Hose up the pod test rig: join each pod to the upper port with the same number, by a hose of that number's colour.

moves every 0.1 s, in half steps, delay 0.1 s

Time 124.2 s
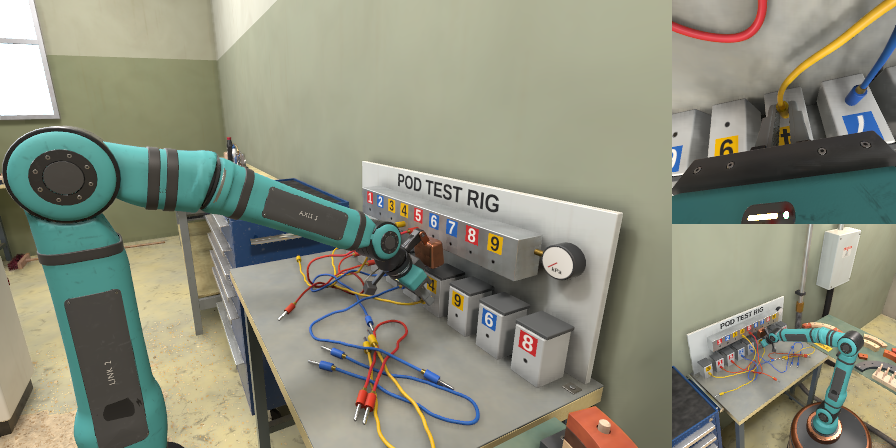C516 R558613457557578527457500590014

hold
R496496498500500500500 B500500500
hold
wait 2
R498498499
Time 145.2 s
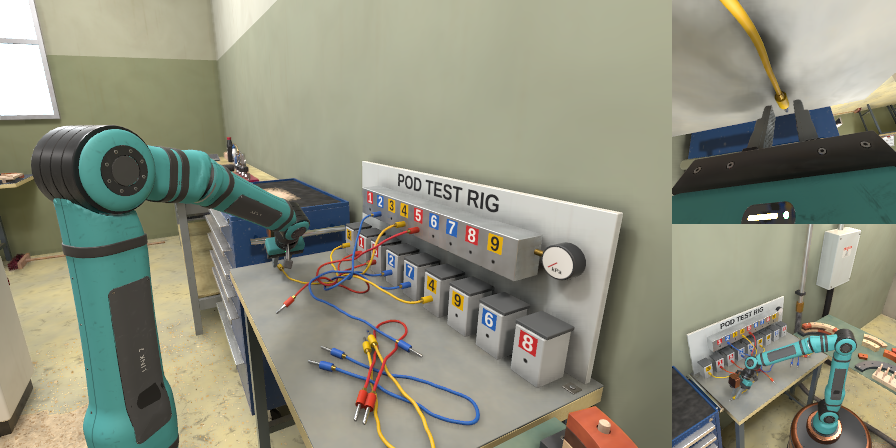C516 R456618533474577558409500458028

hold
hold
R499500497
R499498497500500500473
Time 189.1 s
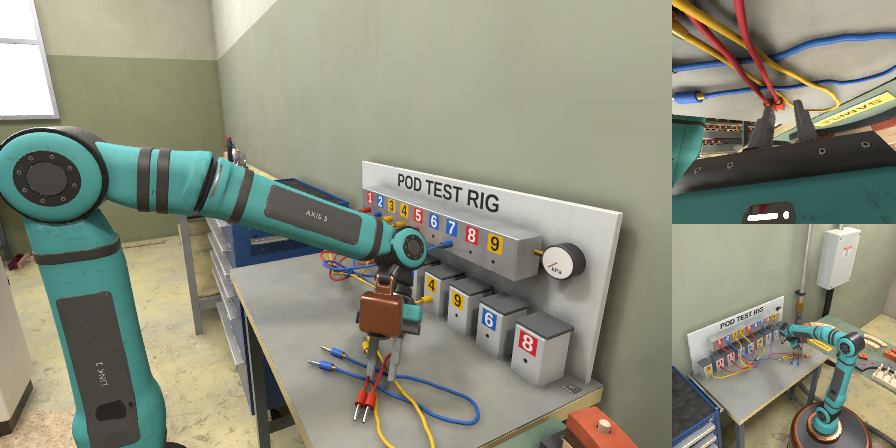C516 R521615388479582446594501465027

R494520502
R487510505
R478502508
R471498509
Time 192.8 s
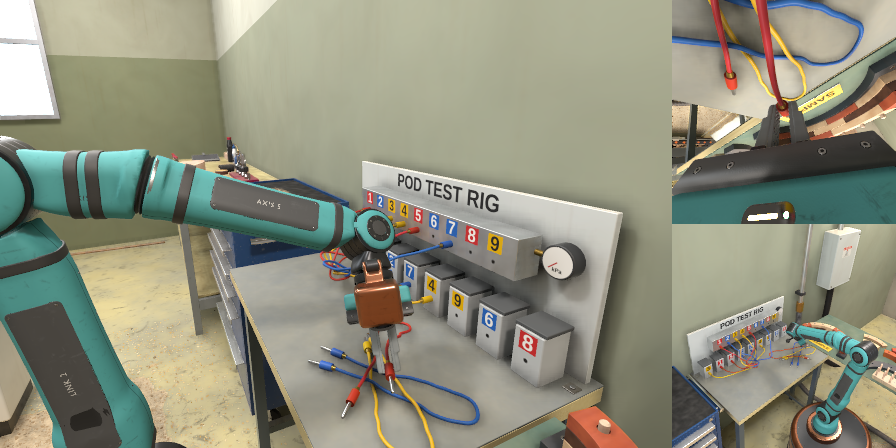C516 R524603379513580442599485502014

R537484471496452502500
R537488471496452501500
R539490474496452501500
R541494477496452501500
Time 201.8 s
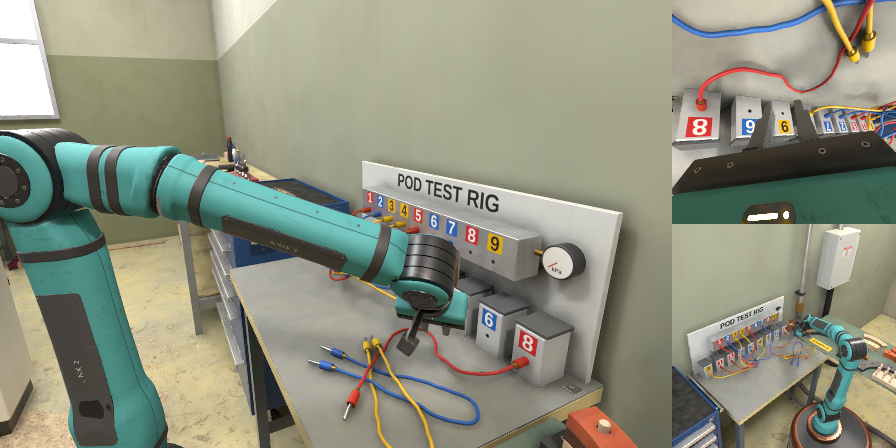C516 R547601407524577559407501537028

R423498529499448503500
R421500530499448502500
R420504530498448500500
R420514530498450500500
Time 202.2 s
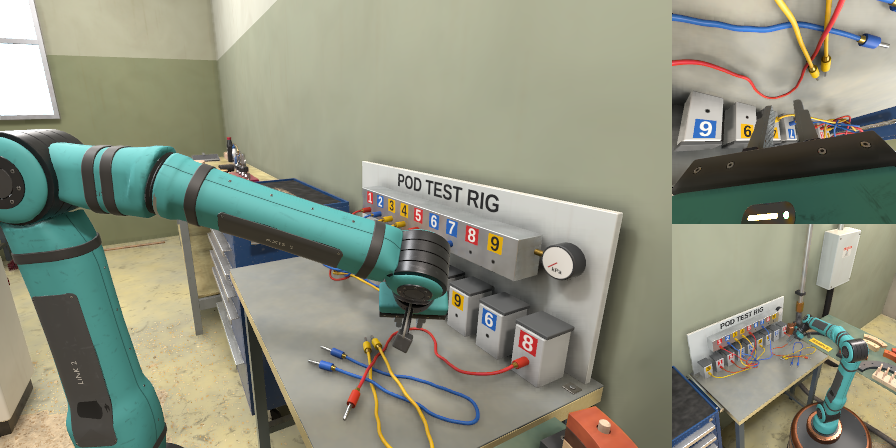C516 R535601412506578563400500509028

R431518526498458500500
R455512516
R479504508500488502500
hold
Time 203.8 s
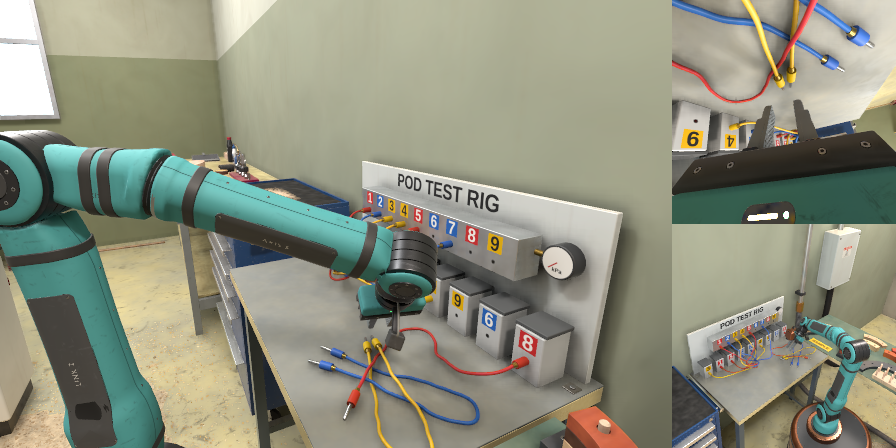C516 R523604416489579561401500483024

R509560506490498498500
R504550503492498499500
R500540500492500499500
R498532500
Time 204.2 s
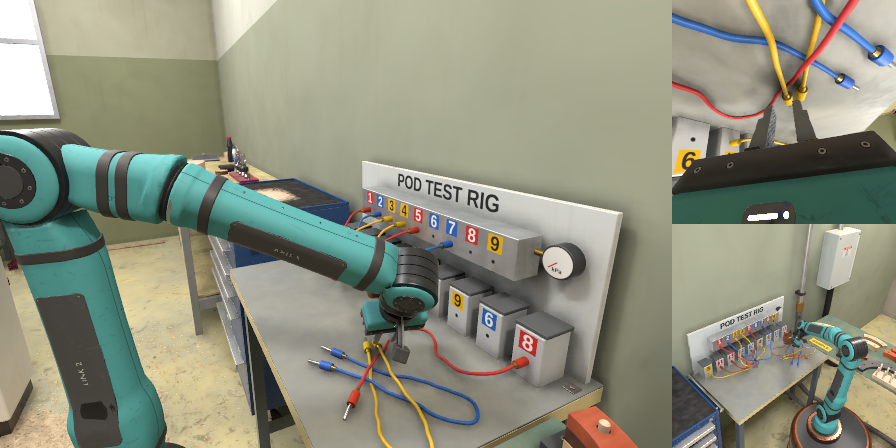C516 R525614418489582556402500482025

R498524500496500499500
R494514497
R491506496
R480500496
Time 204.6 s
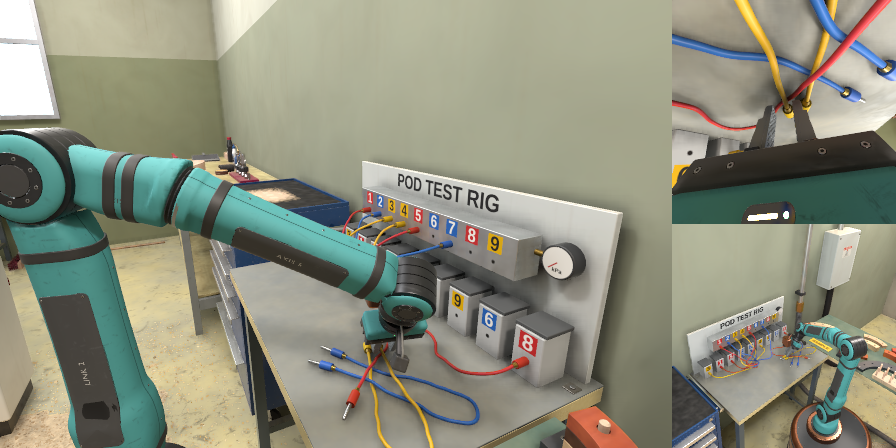C516 R525619418490583554402500482025

R476498498
R486498501
R499498506
R507498505
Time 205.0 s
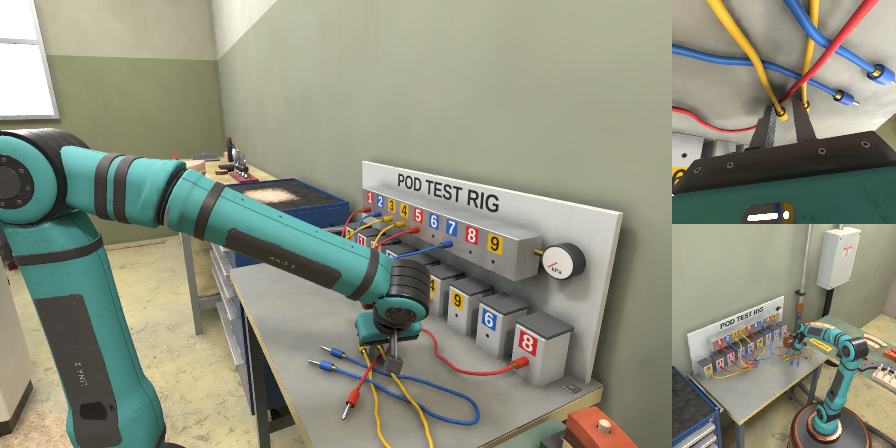C516 R522619417490583554402500482024

hold
hold
hold
R497498514507500487497
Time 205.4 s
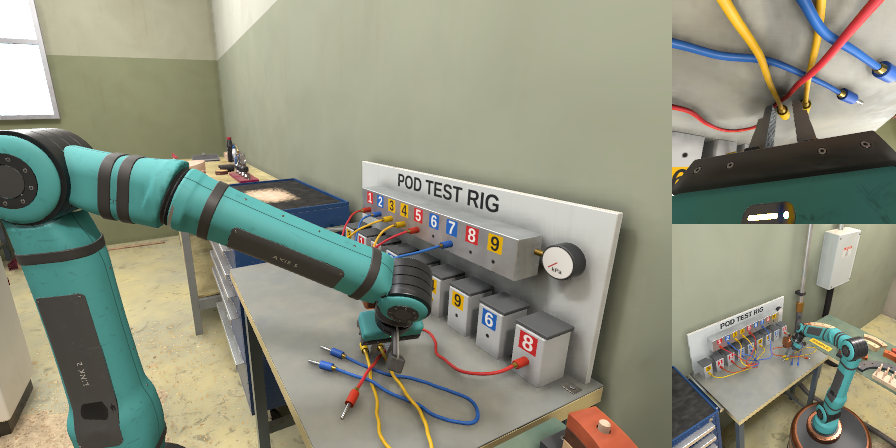C516 R524619418490583554402500482025

R496500524515502476500
R494500529524500470500
R496500524527500475500
R499500514521498484500
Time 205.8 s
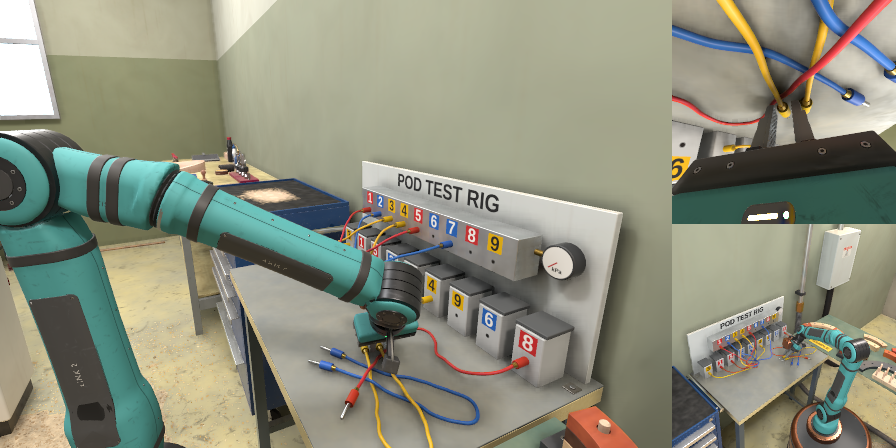C516 R523620421498580560402511482022

hold
R500496502505500497500
R498498500502500498479
R498498500
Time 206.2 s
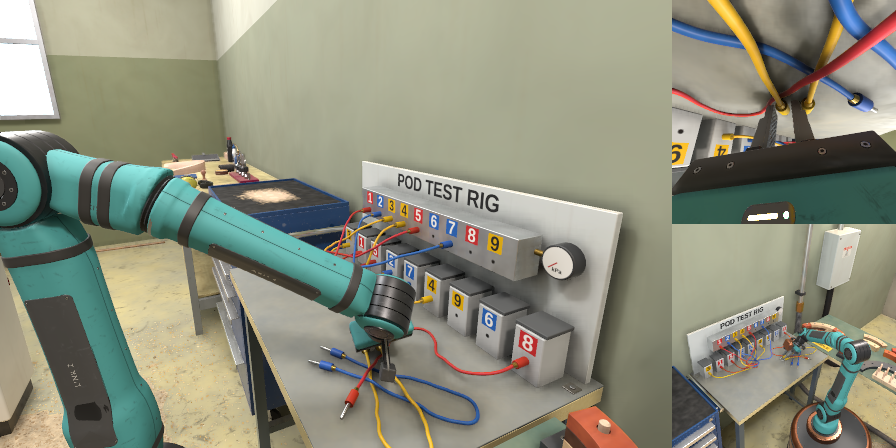C516 R523620423503574567403519483022

hold
hold
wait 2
R496470499500506502500
R496444497500512502500
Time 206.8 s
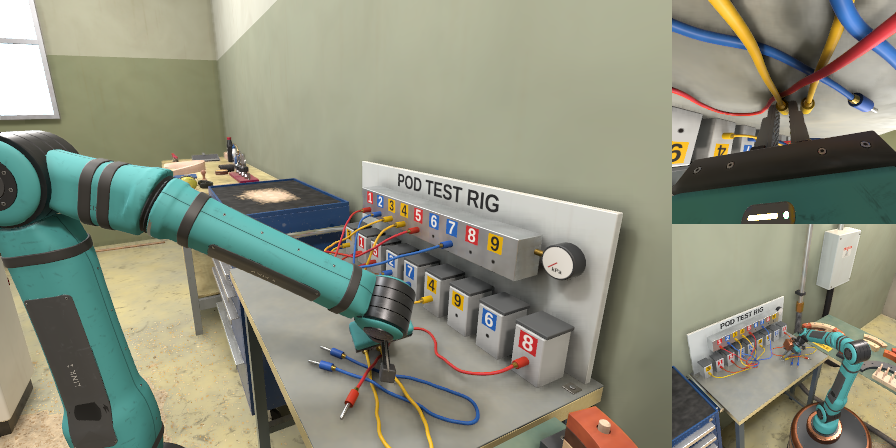C516 R523620423503574567403520483015

R496422497501524506500
R498420498503534509500
R506426499503542510500
R516432501503546510500
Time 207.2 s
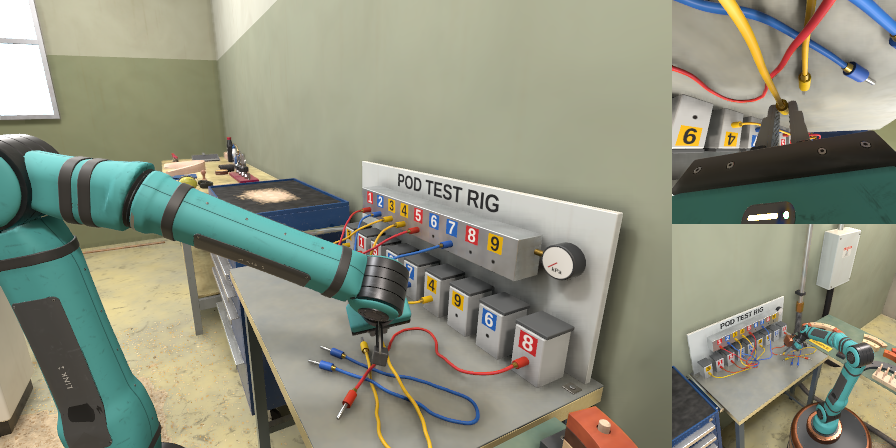C516 R523610423508574567402516494015

R530442506506548510500
R539454509507548510500
R546464514507548509500
R552472513508548509500
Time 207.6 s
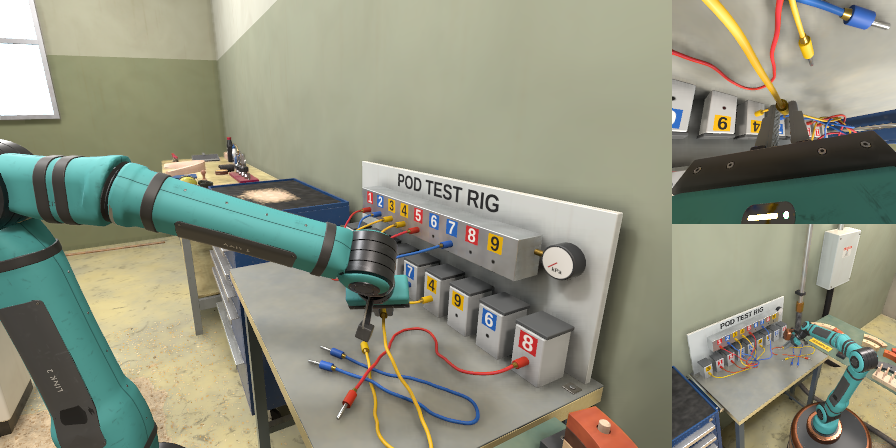C516 R527600424521573565403510521015

R554478516509550508500
R555486516510548509500
R556492517510548507500
R557498517510548506500
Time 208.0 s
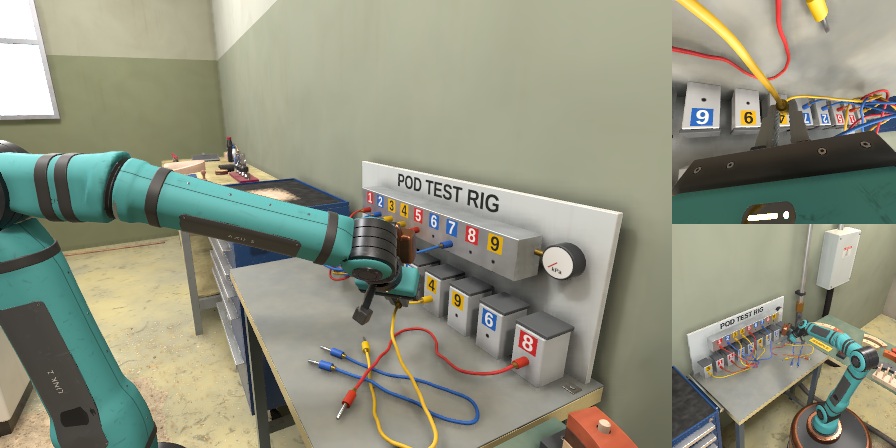C516 R536597426534572560412503547015

R556506517509548506500
R555512517510550507500
R553522516512550505500
R549532513511548503500
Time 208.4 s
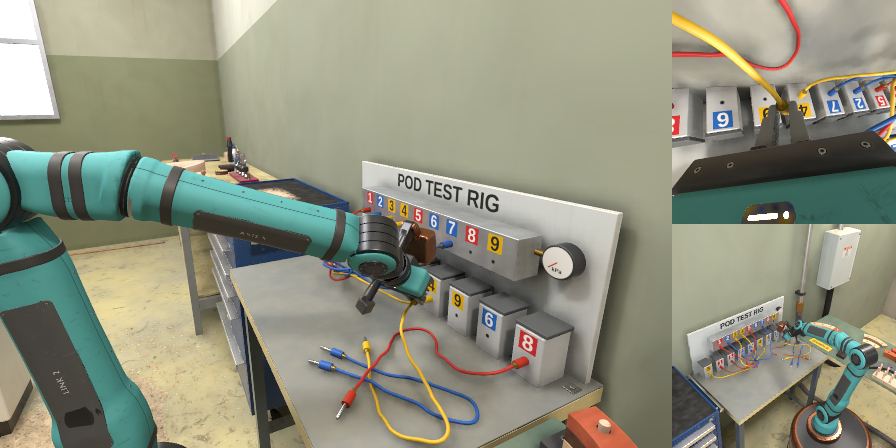C516 R545597429545571554426497567015

R545544510511548502500
R538554509512546501500
R529560507509538501500
R519558506506524501500
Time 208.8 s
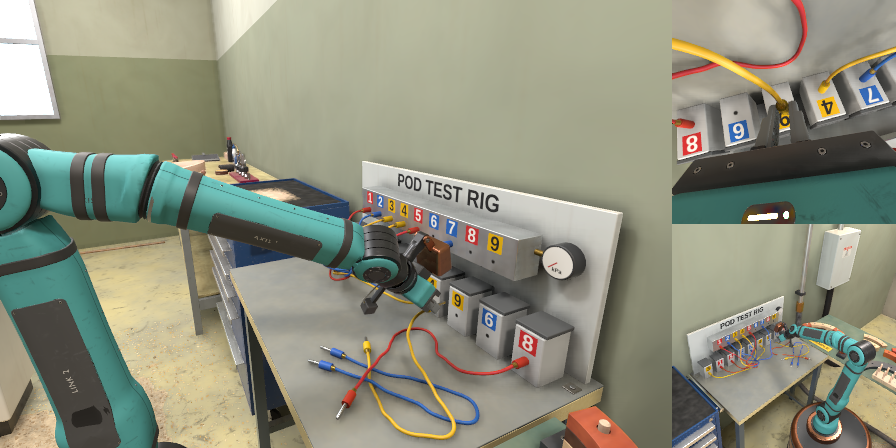C516 R553603431557569544448490585015

R510540503503512499500
hold
R498504499
hold
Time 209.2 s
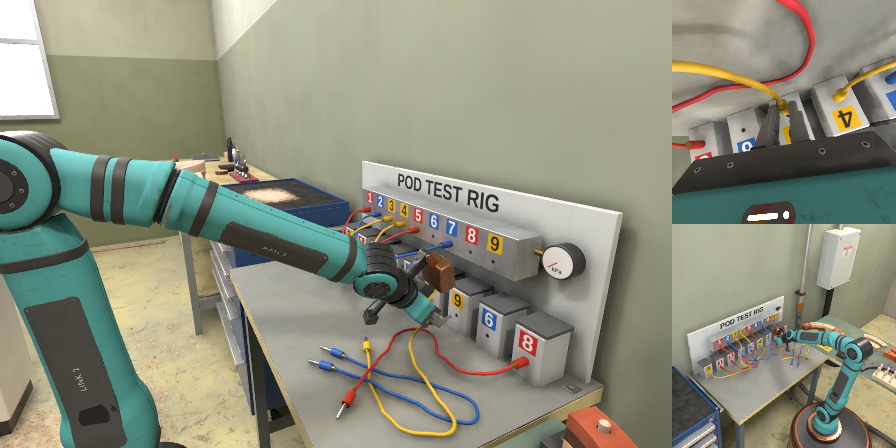C516 R557612432563568538460487591015

hold
hold
R505498502502502501500
R514498504503502499500
R519500506
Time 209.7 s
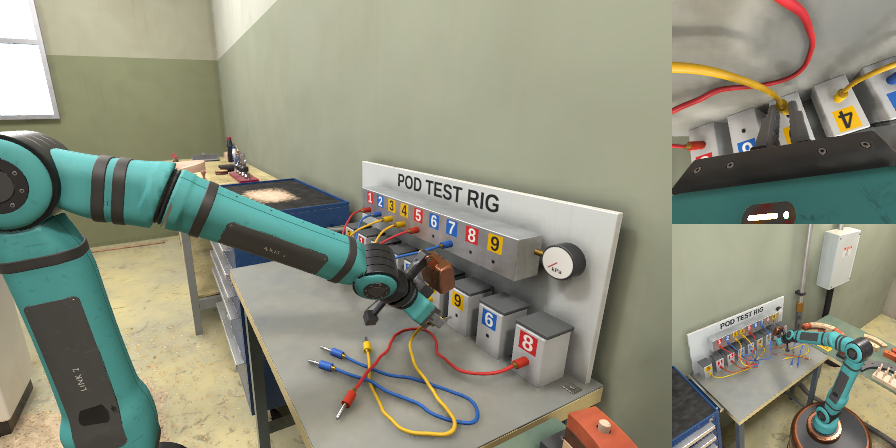C516 R557612432563568538460487591015

R520500509
R522498509
R523498512501502498500
R527498514502502496500
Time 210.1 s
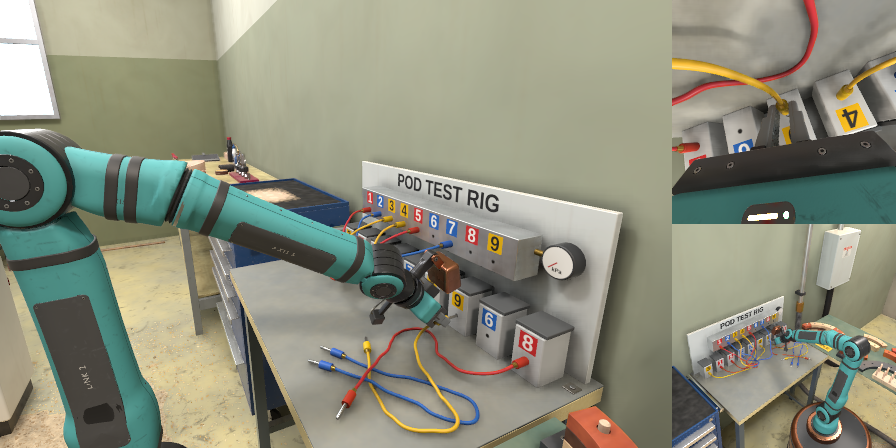C516 R561613434564567538461486591015

R527498514
R530498515502500494500
R536498518
R536500518
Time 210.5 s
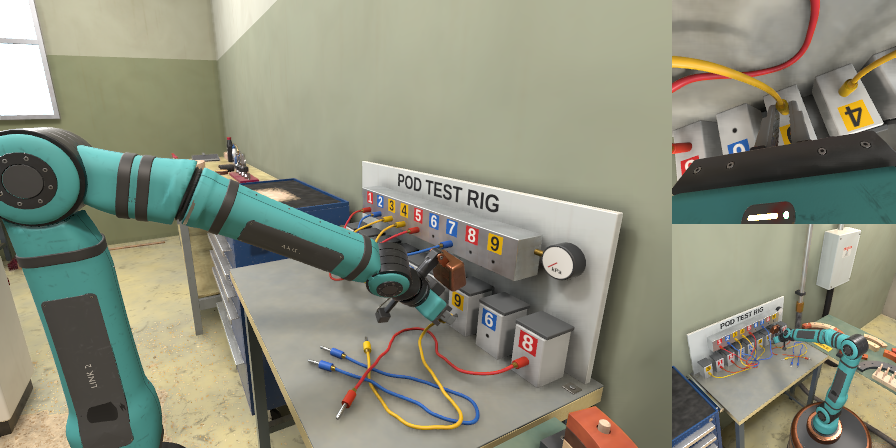C516 R564612435564567538461486591015

R533500519502502494500
R531500518
hold
R520500513502502494500
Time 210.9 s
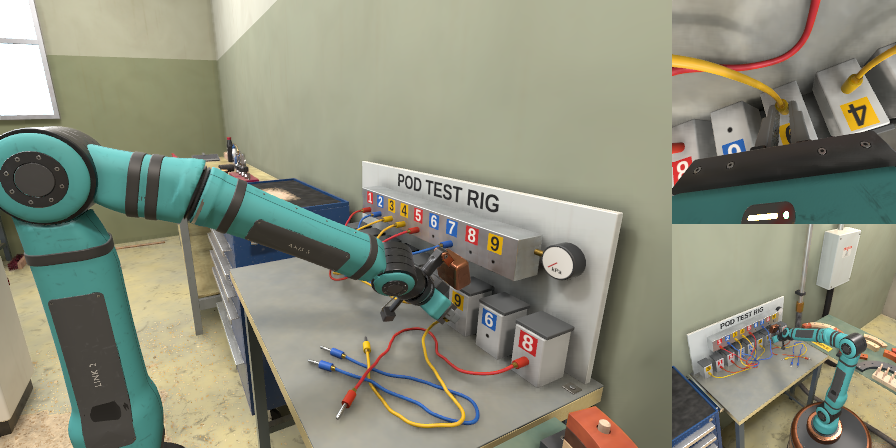C516 R567612437564566538461486591015

R518500510
R510500507502500496500
R502498501500500500500
R497498497499500502500
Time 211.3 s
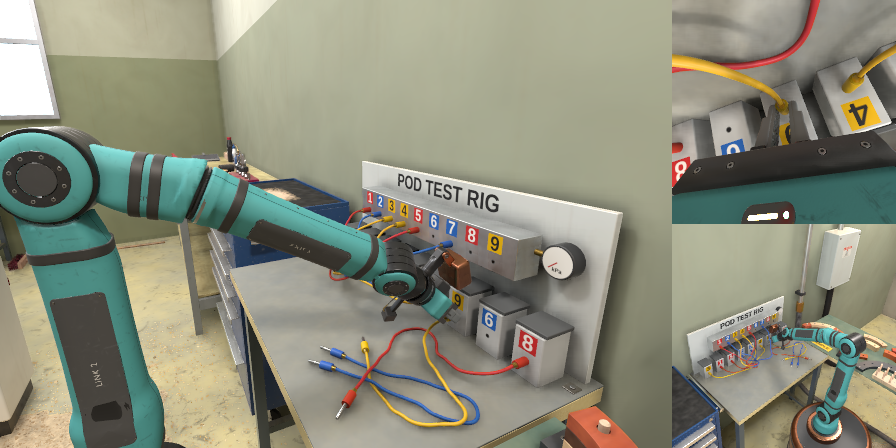C516 R567612437565566538461486591015

R493498495498500504500
R492498494
hold
hold
hold
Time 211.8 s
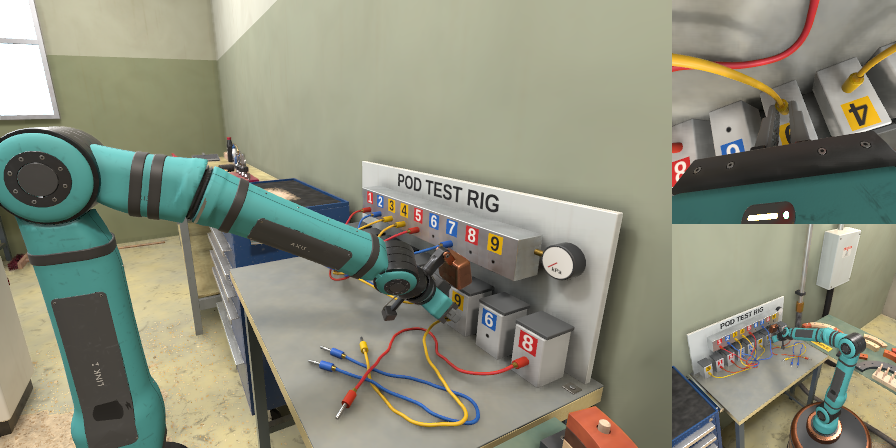C516 R567612437564567538461486591015

R506500502501502498500
R517502512503502493500
R522502514
R524502515503502493500
hold
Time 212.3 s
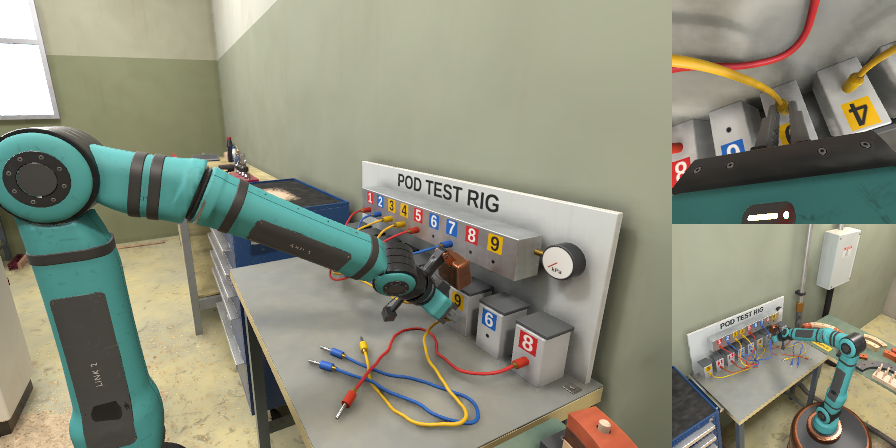C516 R567612437565566538461486591015

hold
hold
hold
R512500507501502498500
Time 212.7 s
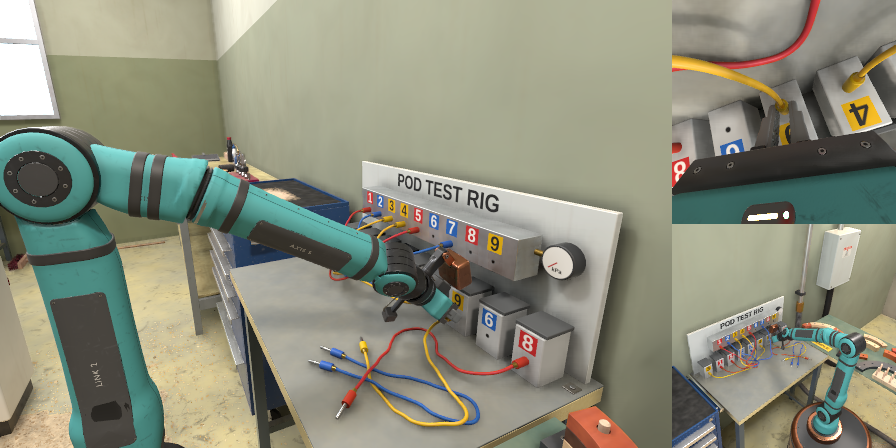C516 R568612437565566538461486591015

R504498502499500502500
R498498499498500504500
R495498496
R495498496500502504500
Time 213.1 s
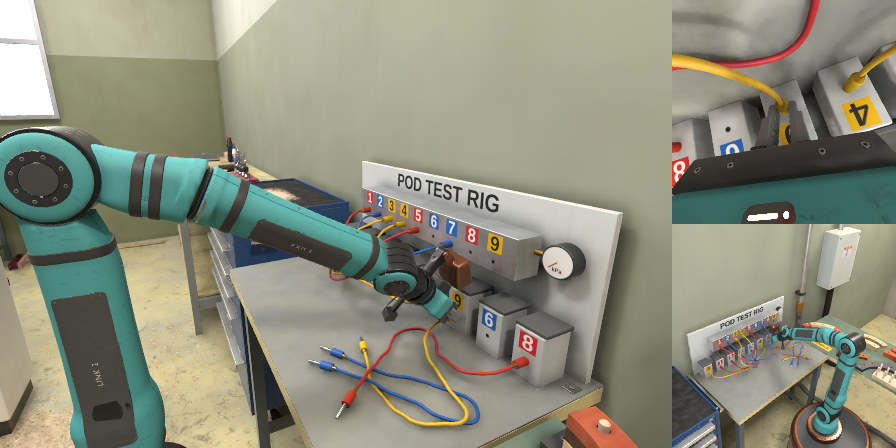C516 R568612437564566538460487591015

hold
hold
hold
hold
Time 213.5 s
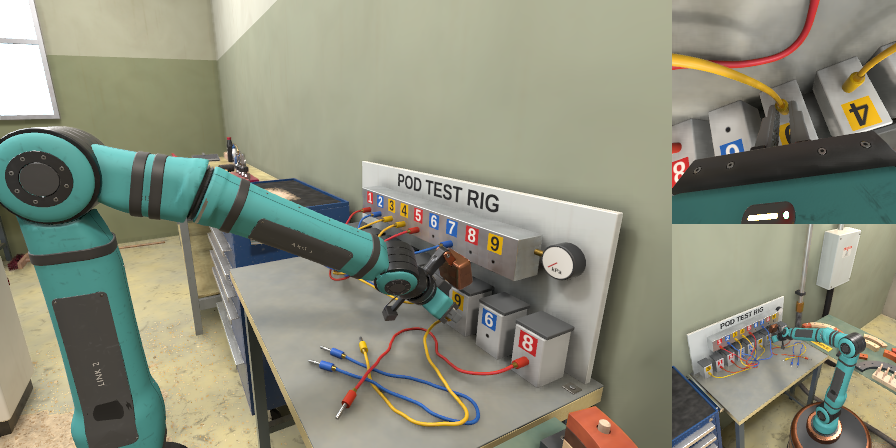C516 R568612437564567538461486591015

R495498496499500502513
hold
hold
hold
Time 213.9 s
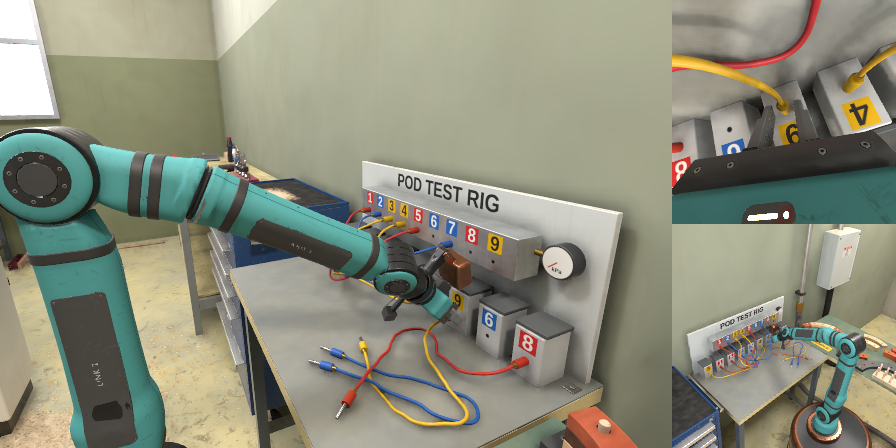C516 R567612436564567538461486591028

R493482495
R487456486
R478426471500504500500
R472410453499510502500
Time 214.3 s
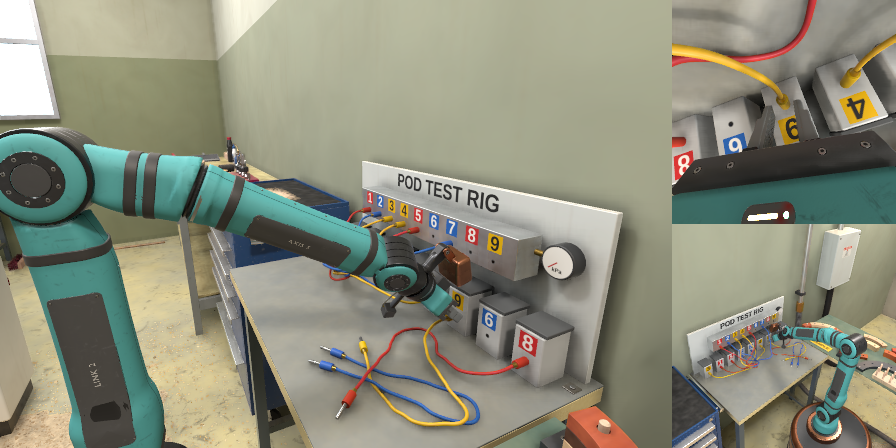C516 R566609435563567538461486591028

R472412444499520502500
R476430443497532503500
R482448446497542503500
R483462448494548504500
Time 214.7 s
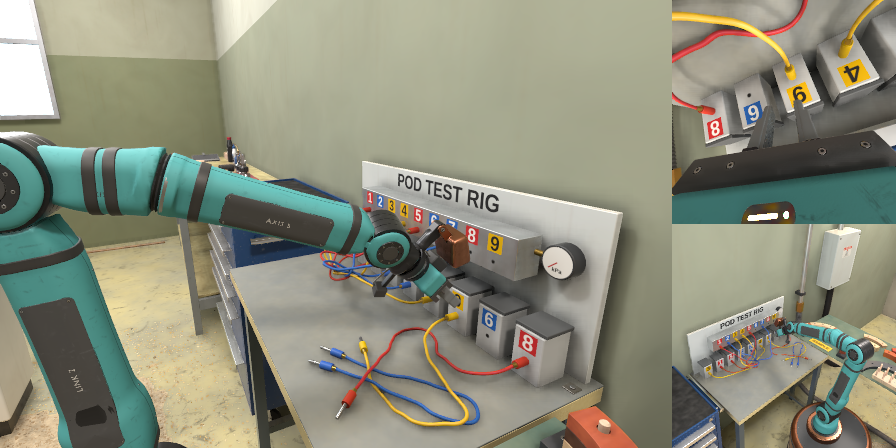C516 R562596427567569529472486595028

R484468450495550505500
R483470448495550503500
R481472450498550502500
R480476449498550504500
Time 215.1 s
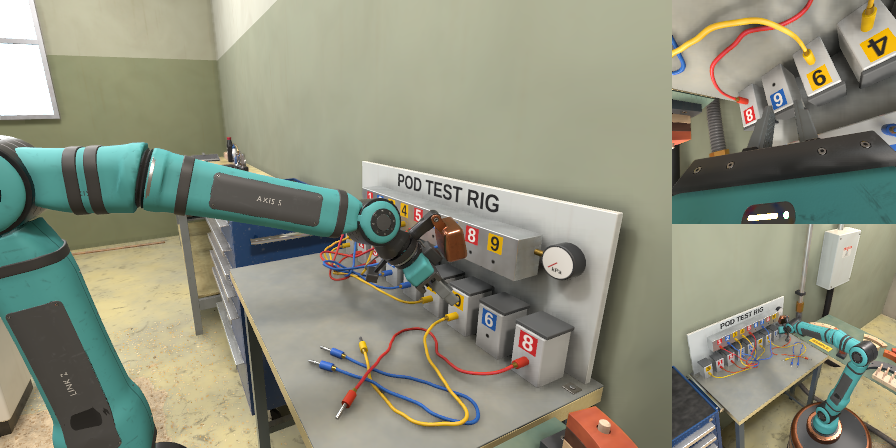C516 R559591418570571508500488599028

R476480451498550504500
R475482452496550504500
R473484454497550505500
R472486456498550507500
